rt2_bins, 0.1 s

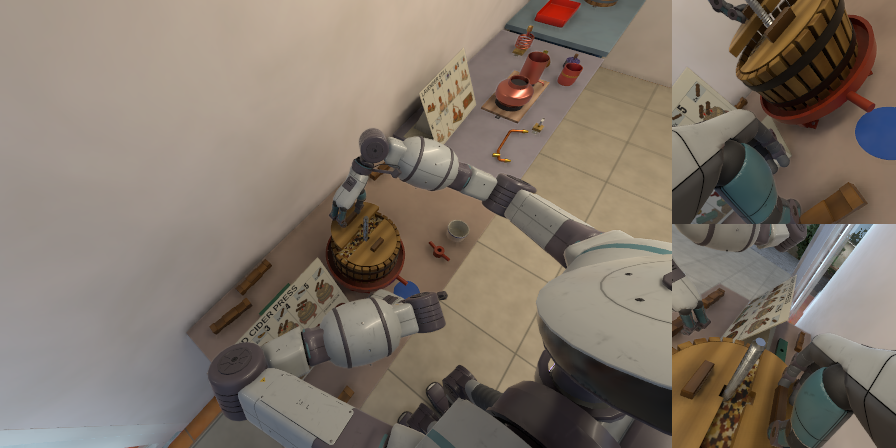R 686 -94 249, 0 0 -100, 0 100 0, 38, tips 22 27 153, 30 93 155, 6 77 152. L 391 31 110, -12 20 -97, -99 -10 10, 47, tips 21 -24 153, 30 -92 155, 6 -92 154. Base. Camera 244 264 1104, 44 -30 -85, -64 -77 -6

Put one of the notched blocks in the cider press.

0 126 131 127 128 128 128 206 128 128 128 128 128 128 128 128 128 120 126 121 128 128 128 152 128 128 128 128 128 128 128 128 128 128 128 128
